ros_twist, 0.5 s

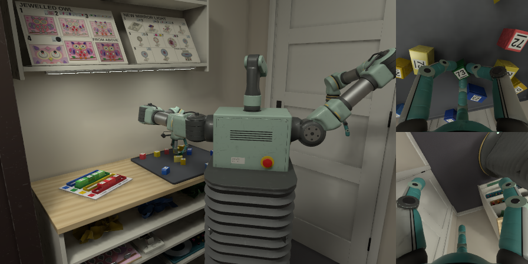R 347 -363 238, 0 0 -100, 0 100 0, 142, tips 0 -82 147, 71 41 147, -71 41 147. L 525 434 34, 0 0 -100, 53 85 0, 25, tips 0 18 144, 19 -9 145, -20 -9 145. Base. Camera -1050 -6 584, 95 19 -25, 20 -98 -1

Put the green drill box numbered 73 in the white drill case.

right_twist: {linear: {x: 0.000, y: 0.000, z: 0.000}, angular: {x: 0.00, y: 0.00, z: 0.00}}
right_gripper: {position: 0.142}
right_thumb: {thumb_x: 0.000, thumb_y: 0.000, thumb_z: 0.000}
right_index: {index_x: 0.000, index_y: 0.000, index_z: 0.000}
right_middle: {middle_x: 0.000, middle_y: 0.000, middle_z: 0.000}
left_twist: {linear: {x: -0.021, y: 0.016, z: 0.101}, angular: {x: 0.00, y: 0.00, z: -0.07}}
left_gripper: {position: 0.009}
left_thumb: {thumb_x: 0.000, thumb_y: 0.000, thumb_z: 0.000}
left_index: {index_x: 0.000, index_y: 0.000, index_z: 0.000}
left_middle: {middle_x: 0.000, middle_y: 0.000, middle_z: 0.000}
cmd_vel: {linear: {x: 0.000, y: 0.000}, angular: {z: 0.000}}
